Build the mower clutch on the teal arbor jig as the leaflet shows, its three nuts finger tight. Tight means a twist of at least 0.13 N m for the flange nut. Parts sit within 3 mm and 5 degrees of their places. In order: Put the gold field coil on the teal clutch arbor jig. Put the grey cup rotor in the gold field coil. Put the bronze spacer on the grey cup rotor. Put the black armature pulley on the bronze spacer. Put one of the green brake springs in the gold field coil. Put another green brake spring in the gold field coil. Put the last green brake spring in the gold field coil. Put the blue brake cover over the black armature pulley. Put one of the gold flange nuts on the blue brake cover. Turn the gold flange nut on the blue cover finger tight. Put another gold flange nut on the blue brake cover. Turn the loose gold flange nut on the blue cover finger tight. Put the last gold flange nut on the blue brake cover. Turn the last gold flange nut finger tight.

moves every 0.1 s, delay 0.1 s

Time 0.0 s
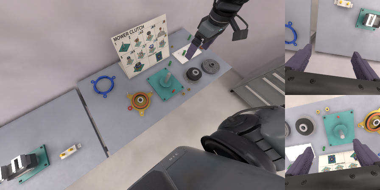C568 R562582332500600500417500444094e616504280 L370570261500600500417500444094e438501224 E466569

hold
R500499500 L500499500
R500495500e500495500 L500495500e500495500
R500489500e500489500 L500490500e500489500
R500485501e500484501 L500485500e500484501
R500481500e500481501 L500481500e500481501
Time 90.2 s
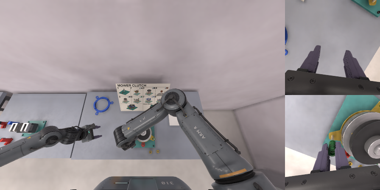C567 R481695242500600500579500561017e535593279 L422687255533594512533500406055e355572212 E500567

hold
hold
R500511500e504513496
R500521500e507524493
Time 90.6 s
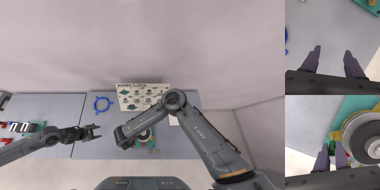C567 R481697242500600500579500561017e536595279 L422688255533594512533500406055e355572212 E500567

R500525499e506523492
R500524499e506521492
R500518500e506519492
R500512499e506514494
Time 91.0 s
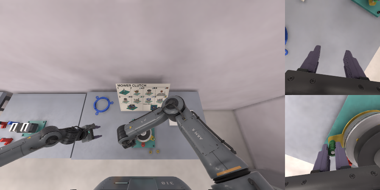C567 R481706242500600500579500561017e537603276 L422687255533594512533500406055e355572212 E500567

R500506500e503507497
hold
hold
hold
L491505514498493501470
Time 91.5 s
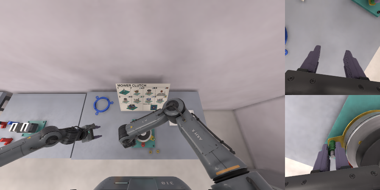C567 R481708242500600500579500561017e539607274 L422687255533594512533500406055e355572212 E500567

L482510529495485502500
L476512539493478503500e505507525
L474514542491472503500
L473516543490470502500
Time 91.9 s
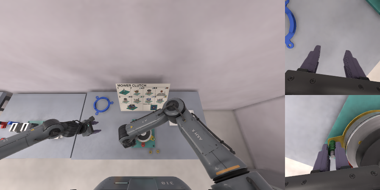C567 R481708242500600500579500561017e539607274 L414692268527596511557494418054e357575222 E500567

L473514546490470501500
L473514545489469500500
L473514544490469499500
L474514544491470497500
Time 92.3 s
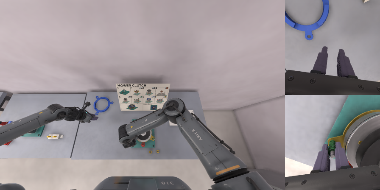C567 R481708242500600500579500561017e539607274 L402699288522597507587483454025e362580237 E500567

L474515544491470496500e519513534
L475514545491470495500
L476513544493472495500
L480517534495480496500
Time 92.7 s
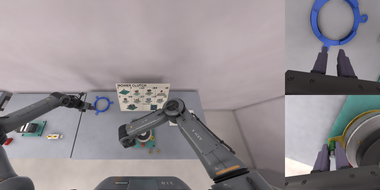C567 R481708242500600500579500561017e539607275 L392704305526597504597474495025e369584248 E500567

L486519522498489498500
L493512511500495500500
L497504503
hold
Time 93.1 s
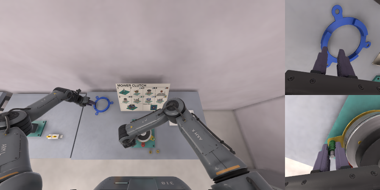C567 R481708242500600500579500561017e539607275 L386711316529596505594470517025e378593257 E500567

hold
L495511499
L492521499
L496523499499501500500
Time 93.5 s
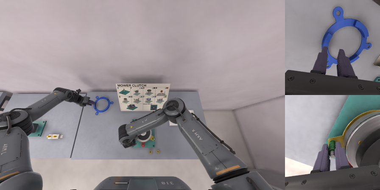C567 R481708242500600500579500561017e539607275 L385714316529596505594471516025e381596258 E500567

L499519501
L501515501
L502512499
L502507500
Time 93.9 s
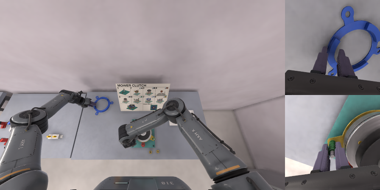C567 R481708242500600500579500561017e539607275 L384722316529596504594471516025e387603260 E500567

hold
hold
hold
L500501500501500500475
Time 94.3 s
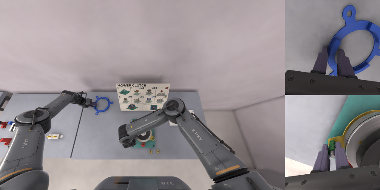C567 R481708242500600500579500561017e539607275 L385722316529596504594471516025e387603260 E500567

hold
hold
hold
hold
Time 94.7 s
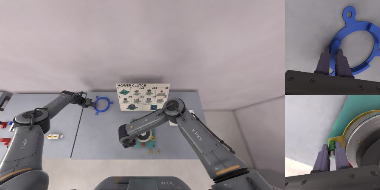C567 R481708242500600500579500561017e539607274 L385722316528596505594471516017e387602260 E500567

L501500499
L501498499
R500500499 L501494499
L500490500
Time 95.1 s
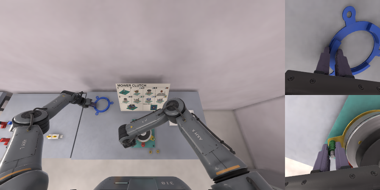C567 R481708242500600500580500561017e539607275 L385722316528596505595472516017e386602260 E500567

L500487502
L500486501500500498500
hold
L499496500
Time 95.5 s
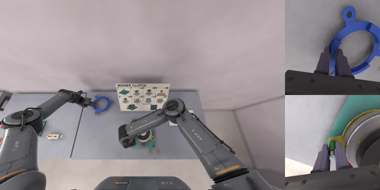C567 R481708242500600500579500561017e539607274 L385717316528596505595471516017e383598259 E500567

hold
hold
R500500500500500500510 L506494495
R500500500500500500508 L512488490
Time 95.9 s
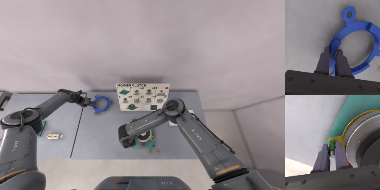C567 R481708242500600500579500561017e539607274 L386717315528596505595472516017e381597258 E500567

L519481484500502498500
L525477480500505497500
L533476475500507496500
R500498500 L538477472500508496500
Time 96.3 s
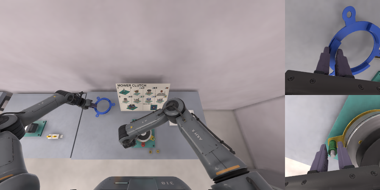C567 R481708241500600500579500561025e539607275 L394709308529596503595471511017e374591252 E500567

R500484500 L541480470500508496500
R500469501 L543483470500509496500
R504459502 L544485471500509496500
R511458502500499500500e503465516 L545485472500509496500e496494497
